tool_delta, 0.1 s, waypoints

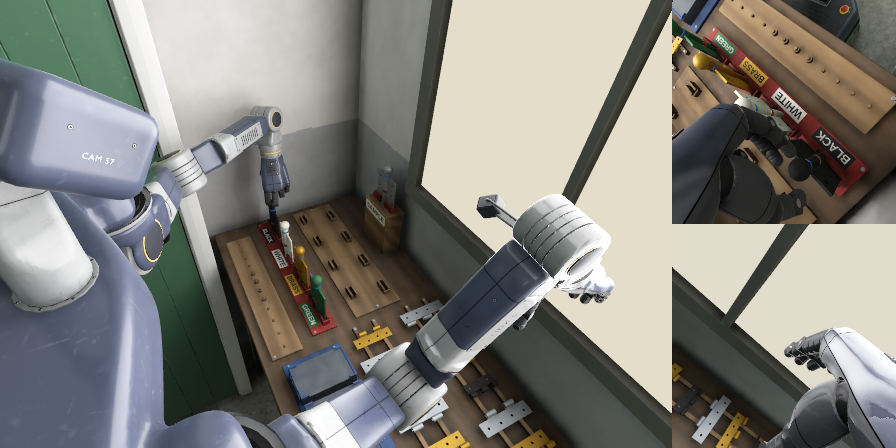R 314 491 378, 0 100 0, 83 0 55, 96, tips 15 -12 123, 21 106 124, 4 106 125, -13 107 122, -28 104 102. L -195 733 968, -9 91 40, -20 -41 89, 31, tips 15 -24 124, 24 -70 125, 6 -70 125, -10 -40 66, -21 -39 60. Base. Camera 1749, 0 66 75, 100 0 0

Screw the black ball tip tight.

R499500500500500500500t500500500 L508503447500501500538t500520500i500481500m500481500r500500500l500500500 B500500500
